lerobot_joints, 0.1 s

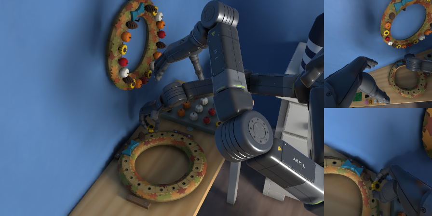R joints 76 26 -60 82 33 -88 62, 657 -172 92, 1 1 -100, 94 -34 0, 26, tips 15 25 124, 24 65 125, 6 67 125, -10 43 56, -22 42 51. L joints 138 9 -79 70 88 -102 62, 500 -13 481, 0 0 -100, -100 0 0, 96, tips 15 12 123, 21 -106 124, 4 -106 125, -13 -107 122, -28 -104 102. Torso joints 192. Base. Camera 315 853 1139, 21 -72 -66, -97 -23 -5
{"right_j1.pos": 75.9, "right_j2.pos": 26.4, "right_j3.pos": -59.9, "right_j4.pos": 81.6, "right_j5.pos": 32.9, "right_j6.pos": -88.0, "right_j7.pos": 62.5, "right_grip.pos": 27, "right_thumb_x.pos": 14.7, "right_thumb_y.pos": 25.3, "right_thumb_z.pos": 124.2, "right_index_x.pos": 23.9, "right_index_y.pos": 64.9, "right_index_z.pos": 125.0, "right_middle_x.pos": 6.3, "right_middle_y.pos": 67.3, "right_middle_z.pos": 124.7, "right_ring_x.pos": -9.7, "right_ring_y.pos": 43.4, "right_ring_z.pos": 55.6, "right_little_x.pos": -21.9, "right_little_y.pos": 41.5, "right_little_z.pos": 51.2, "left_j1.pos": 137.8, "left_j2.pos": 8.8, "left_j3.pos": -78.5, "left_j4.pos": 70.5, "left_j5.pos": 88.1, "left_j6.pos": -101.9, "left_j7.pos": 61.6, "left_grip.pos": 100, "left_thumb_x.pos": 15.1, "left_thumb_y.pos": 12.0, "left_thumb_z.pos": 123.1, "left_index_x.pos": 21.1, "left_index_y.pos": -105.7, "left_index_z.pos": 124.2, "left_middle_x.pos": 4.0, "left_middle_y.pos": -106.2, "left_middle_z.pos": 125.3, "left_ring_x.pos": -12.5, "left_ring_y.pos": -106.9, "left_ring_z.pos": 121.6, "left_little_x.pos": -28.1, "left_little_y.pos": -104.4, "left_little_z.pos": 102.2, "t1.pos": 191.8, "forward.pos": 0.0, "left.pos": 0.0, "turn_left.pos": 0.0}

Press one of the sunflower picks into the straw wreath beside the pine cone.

{"right_j1.pos": 74.8, "right_j2.pos": 27.2, "right_j3.pos": -59.6, "right_j4.pos": 83.6, "right_j5.pos": 31.3, "right_j6.pos": -86.7, "right_j7.pos": 64.6, "right_grip.pos": 11, "right_thumb_x.pos": 16.7, "right_thumb_y.pos": 44.5, "right_thumb_z.pos": 119.1, "right_index_x.pos": 22.4, "right_index_y.pos": 55.4, "right_index_z.pos": 122.0, "right_middle_x.pos": 6.1, "right_middle_y.pos": 59.0, "right_middle_z.pos": 121.6, "right_ring_x.pos": -9.8, "right_ring_y.pos": 43.7, "right_ring_z.pos": 55.4, "right_little_x.pos": -21.6, "right_little_y.pos": 41.5, "right_little_z.pos": 51.2, "left_j1.pos": 137.8, "left_j2.pos": 8.8, "left_j3.pos": -78.5, "left_j4.pos": 70.5, "left_j5.pos": 88.1, "left_j6.pos": -101.9, "left_j7.pos": 61.6, "left_grip.pos": 100, "left_thumb_x.pos": 15.1, "left_thumb_y.pos": 12.0, "left_thumb_z.pos": 123.1, "left_index_x.pos": 21.1, "left_index_y.pos": -105.7, "left_index_z.pos": 124.2, "left_middle_x.pos": 4.0, "left_middle_y.pos": -106.2, "left_middle_z.pos": 125.3, "left_ring_x.pos": -12.5, "left_ring_y.pos": -106.9, "left_ring_z.pos": 121.6, "left_little_x.pos": -28.1, "left_little_y.pos": -104.4, "left_little_z.pos": 102.2, "t1.pos": 191.7, "forward.pos": 0.0, "left.pos": -0.1, "turn_left.pos": 0.0}
